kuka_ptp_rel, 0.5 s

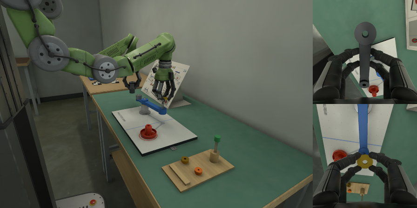R joints -19 15 42 55 122 145 122, 555 -34 158, 0 0 -100, 94 34 0, 17, tips 19 -16 146, 18 17 146, -18 17 146, -18 -16 146. L joints 5 -18 58 78 108 162 -89, 451 230 149, 0 0 -100, 98 -20 0, 19, tips 18 17 146, 18 -18 146, -18 -18 146, -18 18 146. Torso joints 823. Base. Camera 254 -807 461, 30 88 -38, 95 -32 2

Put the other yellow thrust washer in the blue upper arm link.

R: PTP_REL {A1 -0.12, A2 -0.36, A3 -3.70, A4 2.21, A5 2.94, A6 -3.83, A7 3.06}
R: GRIP(2.5)
L: PTP_REL {A1 0.01, A2 0.08, A3 -0.06, A4 -0.04, A5 0.03, A6 -0.02, A7 0.01}
L: GRIP(4.4)
